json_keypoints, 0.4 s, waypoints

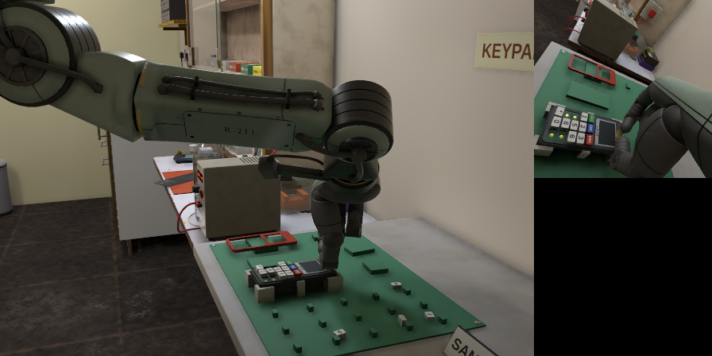R 534 81 37, -1 7 -100, 16 98 6, 0, tips 22 42 129, 25 69 130, 8 53 78, -13 50 69. Base. Camera 397 -592 342, 7 96 -26, 100 -8 -1
{"arm": {"points": [534.7, 72.8, 156.6, 532.3, 70.9, 36.2, 535.6, 90.6, 37.5], "thumb": [22.3, 41.9, 128.7], "index": [24.6, 68.9, 130.5], "middle": [8.2, 53.2, 78.1], "ring": [-13.2, 50.3, 69.2]}, "base": [0.0, 0.0, 0.000]}

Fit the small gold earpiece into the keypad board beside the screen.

{"arm": {"points": [544.1, 85.0, 152.4, 541.6, 81.2, 32.0, 539.9, 101.5, 33.2], "thumb": [23.1, 45.4, 127.3], "index": [25.3, 65.4, 128.8], "middle": [8.2, 53.2, 78.0], "ring": [-13.2, 50.4, 69.2]}, "base": [0.0, 0.0, 0.001]}
